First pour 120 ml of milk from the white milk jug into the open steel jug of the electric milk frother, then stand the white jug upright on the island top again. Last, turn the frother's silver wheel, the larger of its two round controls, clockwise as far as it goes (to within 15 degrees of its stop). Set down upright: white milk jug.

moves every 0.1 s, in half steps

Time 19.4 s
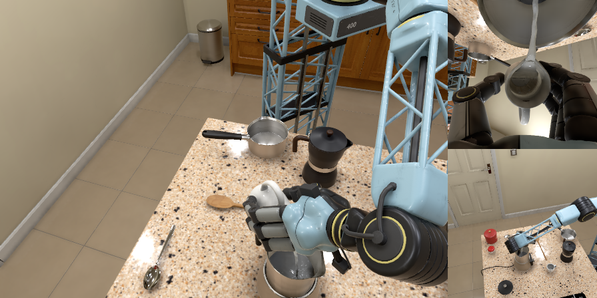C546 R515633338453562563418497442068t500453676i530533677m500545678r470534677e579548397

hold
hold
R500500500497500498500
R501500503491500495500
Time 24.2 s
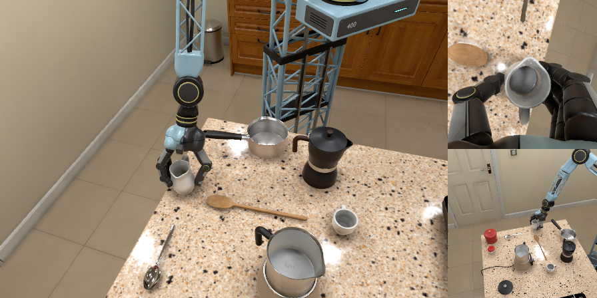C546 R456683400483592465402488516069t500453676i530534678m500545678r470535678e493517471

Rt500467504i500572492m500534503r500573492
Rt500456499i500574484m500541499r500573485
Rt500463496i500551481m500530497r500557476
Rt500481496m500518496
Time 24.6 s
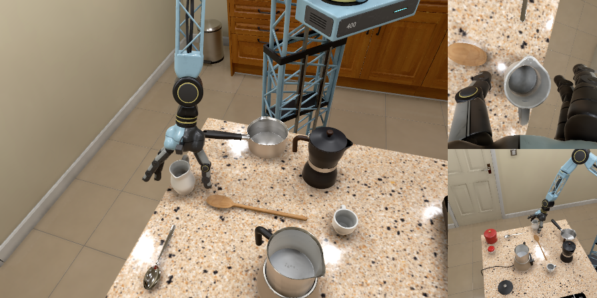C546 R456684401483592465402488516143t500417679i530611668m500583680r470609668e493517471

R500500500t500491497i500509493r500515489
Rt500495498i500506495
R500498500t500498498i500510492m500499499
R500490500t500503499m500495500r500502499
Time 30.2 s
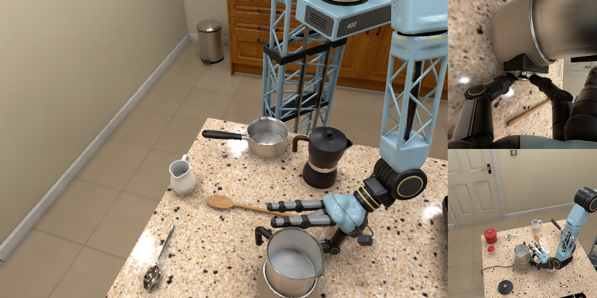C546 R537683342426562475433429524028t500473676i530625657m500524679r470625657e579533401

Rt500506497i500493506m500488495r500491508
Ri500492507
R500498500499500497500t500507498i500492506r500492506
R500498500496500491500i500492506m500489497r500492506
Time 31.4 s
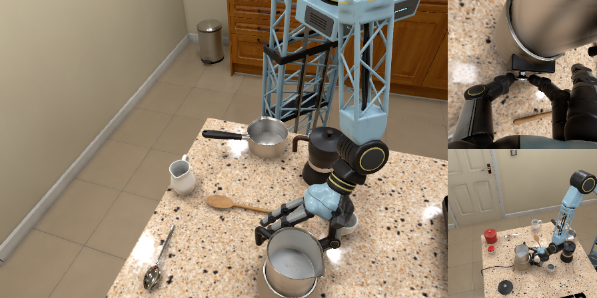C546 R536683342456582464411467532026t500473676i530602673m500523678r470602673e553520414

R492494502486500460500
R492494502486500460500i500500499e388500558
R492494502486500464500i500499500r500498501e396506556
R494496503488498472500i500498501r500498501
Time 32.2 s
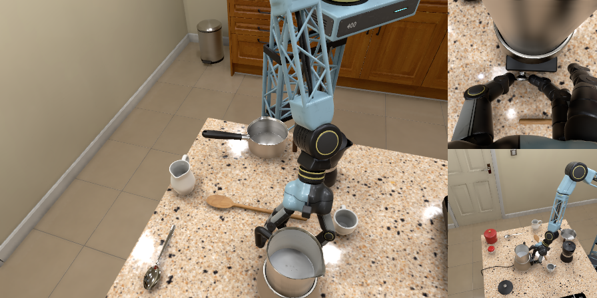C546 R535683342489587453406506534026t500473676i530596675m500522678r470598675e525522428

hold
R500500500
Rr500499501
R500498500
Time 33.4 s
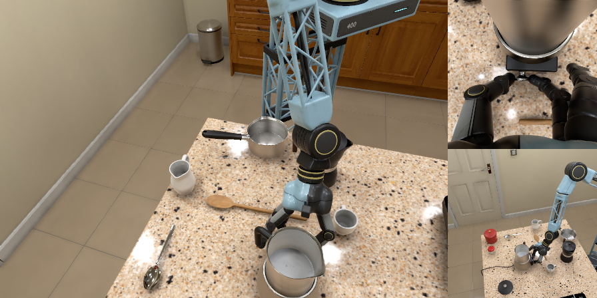C546 R535683343489587452406506533026t500473676i530595676m500523678r470595677e524522429

R496492500499500497500m500501500
hold
R500496500501500505500t500500499m500501500
R503500499505500515500t500500499m500502500
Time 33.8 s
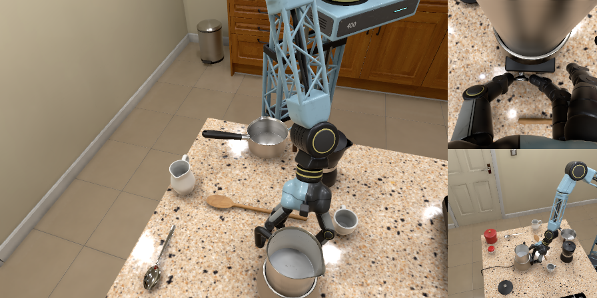C546 R535682342489587452406506533030t500470676i530595676m500524678r470595677e525521429

R506500497510500527500t500496500i500504498m500506500r500504498e583484453
R506500497512500535500t500493500i500515492m500508500r500516491e589492450
R507502500514500540500i500517491r500517491e599498444
R507504500515502541500t500497500i500516490r500516490
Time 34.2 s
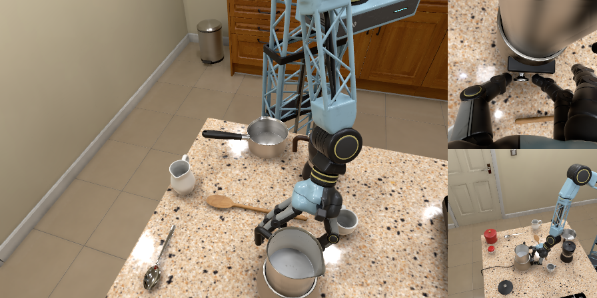C546 R535682342471586458407484532041t500466676i530606670m500530678r470607670e540519420

R510502499515502541500i500515490m500503500r500514490
R510504499515502541500t500501500i500513491r500511491e602522451
R507504500515500541500i500510493r500512490
R504506500515500541500i500505496r500505496
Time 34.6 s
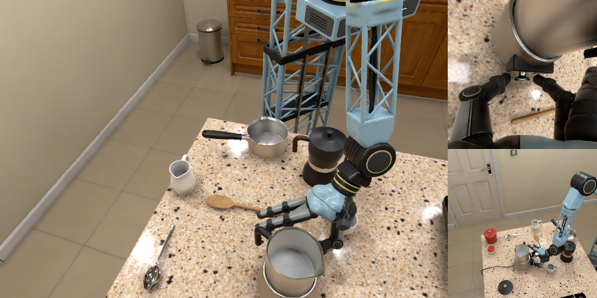C546 R536683342448579467415457530044t500465676i530622659m500532678r470621660e560522410

R508504498514500540500r500503497
R507506500514502540500
R505504499510502534500
R504506500508502526500
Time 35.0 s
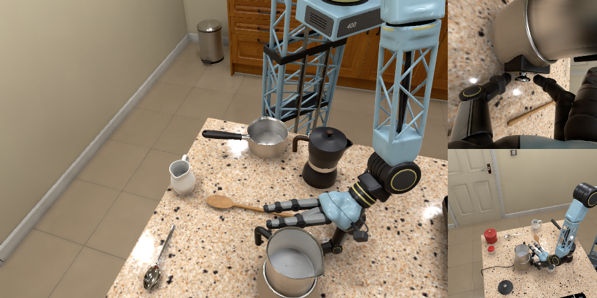C546 R537683342430566473429434525044t500465676i530623658m500533678r470624658e575531403

R502502501505500515500
hold
hold
hold
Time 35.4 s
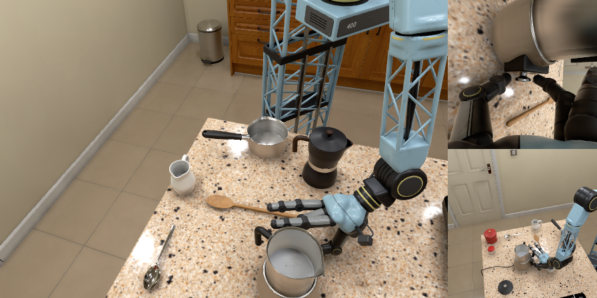C546 R537683342426562475433429523044t500465676i530623658m500533678r470624657e578533402

hold
Rt500503500m500497500
Rt500507500m500493500
Rt500510500m500490500
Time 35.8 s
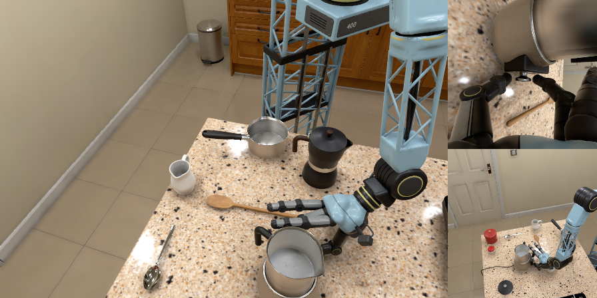C546 R537683342426562475433429523040t500467676i530623658m500530678r470624657e578533401

Rt500512500m500489500
Rt500502499m500497499r500499501
Rt500502499i500498502m500494498r500495504
Rt500504498i500494505m500489496r500493506
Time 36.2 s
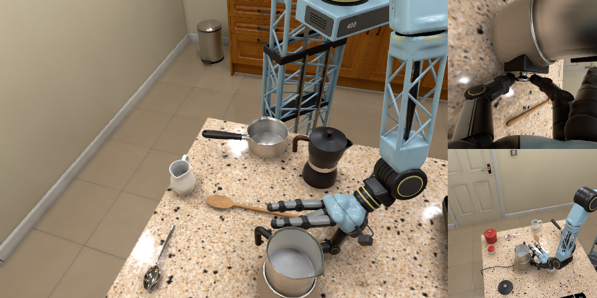C546 R537683342426562475433429523029t500474676i530623658m500526678r470624657e578533402

Ri500490508m500490496r500492506
R500500500498500496500t500507498i500491507m500488496r500492506
R500498500496500491500i500492506r500492506
R499496502493500480500i500492505r500492505
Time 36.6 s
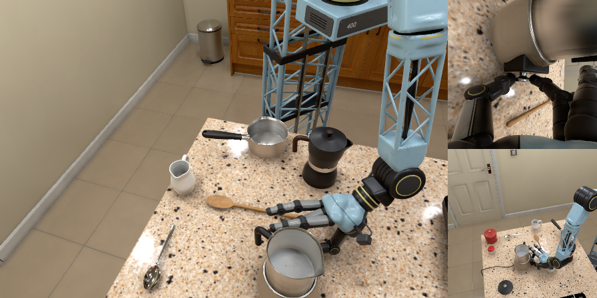C546 R536683342427563474432431524026t500475675i530614666m500524677r470615665e577532402

R497494501489500471500i500492505r500492505
R496494502487500462500i500493504r500492505
R496494502486500460500i500493504r500492505
R496494502486500460500i500493504r500492505
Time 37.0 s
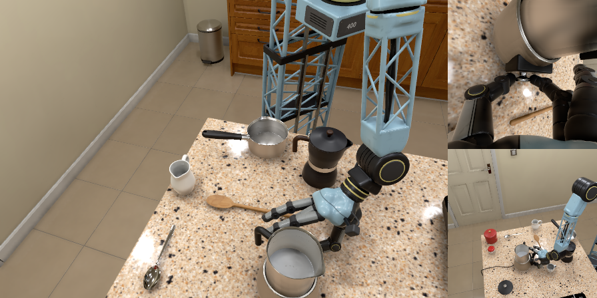C546 R536683342443576469418451529026t500475675i530604672m500524677r470604671e565524408

R495492501485500461500i500494503r500492504
R494492503486500460500
R494492503486500460500i500497501m500489497r500496502
R492494502486498460500i500497501r500497501
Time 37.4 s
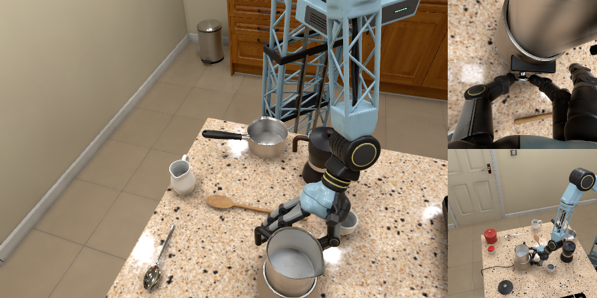C546 R536683342465585461408477533027t500474676i530598675m500524678r470597675e548519416

R492494502485498461500i500496501e388500558
R492494502488500465500
R495496501489500471500e412512548
R495498501493500480500
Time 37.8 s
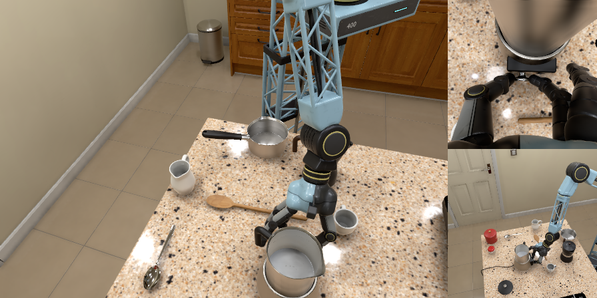C546 R535682342483588455406499534027t500473676i530594676m500523678r470594676e530520426

hold
hold
R500500500498500499500t500506498m500494498
Rt500502499m500498499
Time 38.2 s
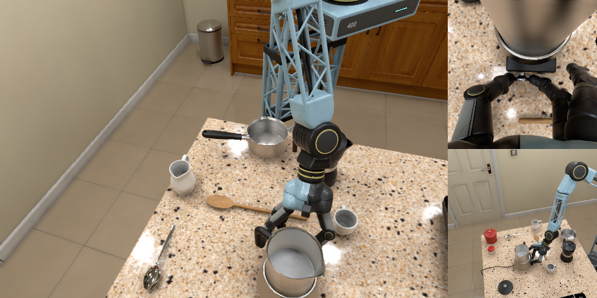C546 R535682342489587453406506534027t500473676i530594676m500523677r470594676e526521428

R499498502499500497500t500499500m500501500
R499498502499500497500
R500496504t500499500m500501500
R500490507m500501500
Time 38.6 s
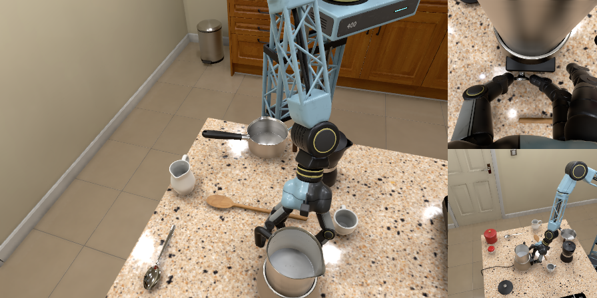C546 R535682343490587452406507534030t500470676i530594676m500524677r470594676e524521429

R503478511t500497500i500502499m500504500r500502499
R505464515t500493499i500511495m500507500r500511494
R509446521501500503500t500491500i500516491m500511501r500520489
R511430525501500505500t500489500i500521488m500512501r500520488
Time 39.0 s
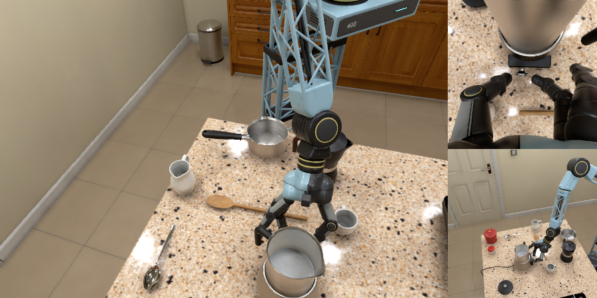C546 R536675346489587452406507534041t500465676i530603672m500530678r470603672e526514432

R513412529503500506500t500489500i500519487m500513500r500515490
R515404530503500506500t500488500i500514490m500512500r500512491
R513402529503500506500i500508493m500509500r500509493
R513412526t500495500i500505496
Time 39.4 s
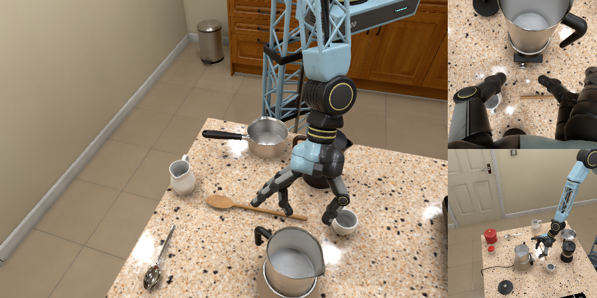C546 R538657351485587453406502534067t500454676i530622659m500544678r470621660e539496439

R510432519502500504500r500503497
R506456513t500499500
R503480506
R500494500
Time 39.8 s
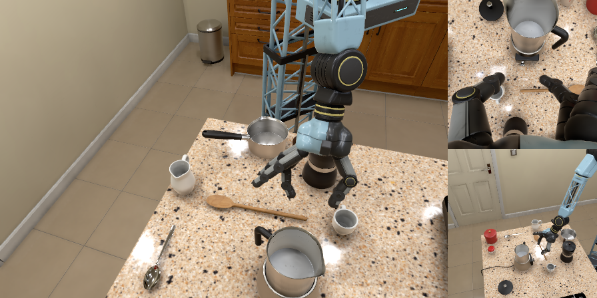C546 R540647354484587454406501534071t500452676i530625657m500546678r470624657e548486443

R498500499502500501500
Re500500500
hold
hold
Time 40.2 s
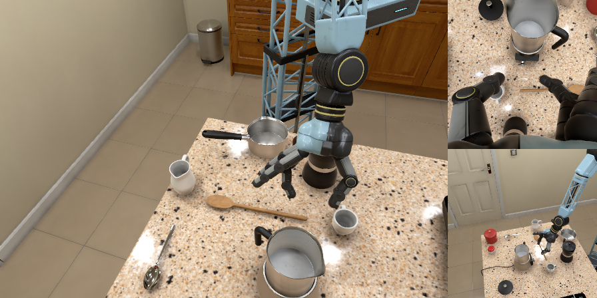C546 R540647354484587454406500534071t500452676i530624657m500546678r470624657e549486443

hold
hold
hold
hold
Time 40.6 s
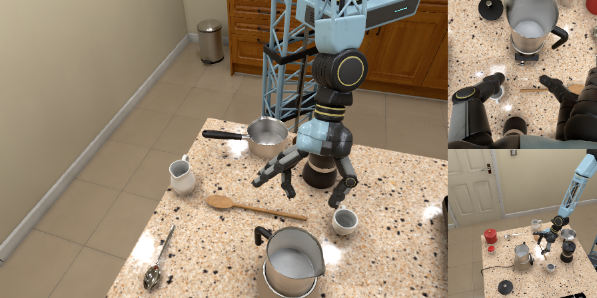C546 R540647354484587454406500534071t500452676i530624657m500546678r470624657e549486443

hold
hold
hold
hold
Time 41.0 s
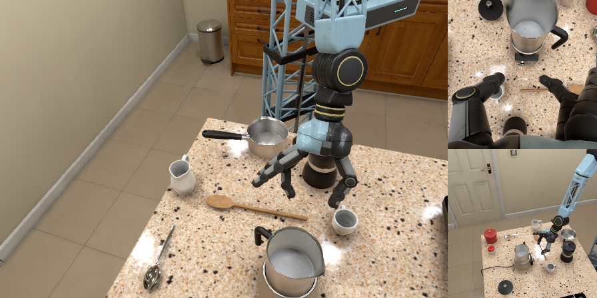C546 R539647354484587454406500534071t500452676i530624657m500546678r470624657e549486443

hold
hold
hold
hold
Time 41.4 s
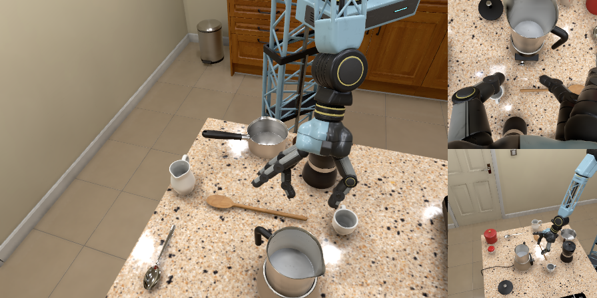C546 R539647354484587454406500534071t500452676i530624657m500546678r470624657e549486443

done
